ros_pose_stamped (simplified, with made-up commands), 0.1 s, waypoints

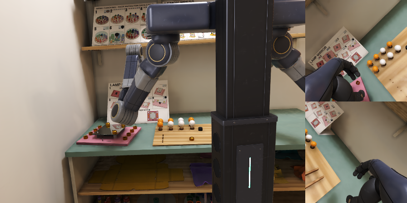R 417 -311 254, 14 4 -99, 96 26 14, 50, tips 15 14 124, 24 79 126, 6 79 125, -10 41 66, -22 39 60. L 423 266 264, 1 0 -100, -95 30 -1, 34, tips 15 -22 124, 24 -71 125, 6 -71 125, -10 -41 66, -21 -39 60. Base. Camera -800 316 460, 98 -6 -20, -8 -100 -6
right_pose: {position: {x: 0.4168, y: -0.3108, z: 0.2538}, orientation: {x: 0.607, y: 0.791, z: 0.056, w: 0.044}}
right_gripper: {position: 0.0501}
right_thumb: {thumb_x: 0.0151, thumb_y: 0.0142, thumb_z: 0.1243}
right_index: {index_x: 0.0235, index_y: 0.0792, index_z: 0.1256}
right_middle: {middle_x: 0.0063, middle_y: 0.0794, middle_z: 0.1251}
right_ring: {ring_x: -0.0098, ring_y: 0.0406, ring_z: 0.0662}
right_little: {little_x: -0.0217, little_y: 0.0392, little_z: 0.0598}
left_pose: {position: {x: 0.4228, y: 0.2655, z: 0.2638}, orientation: {x: -0.592, y: 0.806, z: -0.002, w: 0.006}}
left_gripper: {position: 0.0338}
left_thumb: {thumb_x: 0.0154, thumb_y: -0.0224, thumb_z: 0.1244}
left_index: {index_x: 0.0237, index_y: -0.0711, index_z: 0.1251}
left_middle: {middle_x: 0.0059, middle_y: -0.0713, middle_z: 0.1254}
left_ring: {ring_x: -0.0096, ring_y: -0.0406, ring_z: 0.0656}
left_little: {little_x: -0.0215, little_y: -0.0388, little_z: 0.0596}
base: {forward: 0.0000, left: 0.0000, turn_left: 0.000}

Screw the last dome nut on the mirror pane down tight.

right_pose: {position: {x: 0.4170, y: -0.3106, z: 0.2540}, orientation: {x: 0.607, y: 0.791, z: 0.058, w: 0.043}}
right_gripper: {position: 0.0499}
right_thumb: {thumb_x: 0.0151, thumb_y: 0.0128, thumb_z: 0.1243}
right_index: {index_x: 0.0240, index_y: 0.0796, index_z: 0.1256}
right_ring: {ring_x: -0.0099, ring_y: 0.0409, ring_z: 0.0663}
right_little: {little_x: -0.0215, little_y: 0.0393, little_z: 0.0598}
left_pose: {position: {x: 0.4005, y: 0.1912, z: 0.2643}, orientation: {x: -0.612, y: 0.791, z: -0.004, w: 0.003}}
left_gripper: {position: 0.0334}
left_thumb: {thumb_x: 0.0161, thumb_y: -0.0224, thumb_z: 0.1245}
left_index: {index_x: 0.0231, index_y: -0.0714, index_z: 0.1251}
left_middle: {middle_x: 0.0054, middle_y: -0.0712, middle_z: 0.1250}
left_ring: {ring_x: -0.0097, ring_y: -0.0404, ring_z: 0.0653}
left_little: {little_x: -0.0212, little_y: -0.0389, little_z: 0.0592}
base: {forward: 0.0002, left: -0.0002, turn_left: 0.000}
